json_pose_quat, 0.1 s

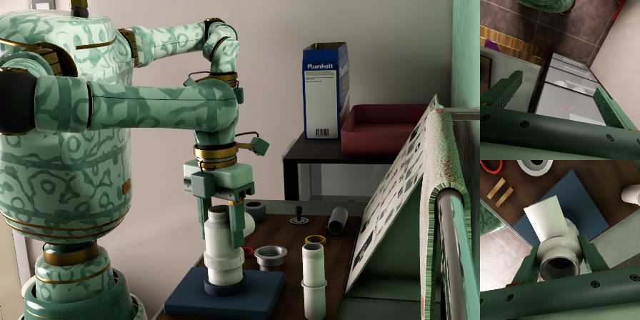R 447 -403 123, 0 0 -100, 83 -55 0, 55. L 364 191 153, 0 0 -100, 0 100 0, 110. Base. Camera 634 -1375 514, -15 95 -26, 99 14 -6
{"right": {"position": [0.447, -0.403, 0.123], "rotation": [0.001, -0.881, -0.473, -0.001], "gripper": 0.055}, "left": {"position": [0.364, 0.191, 0.153], "rotation": [0.001, 0.000, 1.000, -0.001], "gripper": 0.110}, "base": [0.000, 0.000, 0.000]}

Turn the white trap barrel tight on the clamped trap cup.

{"right": {"position": [0.446, -0.404, 0.123], "rotation": [0.001, -0.885, -0.466, 0.000], "gripper": 0.042}, "left": {"rotation": [0.000, 0.000, 1.000, 0.000]}}
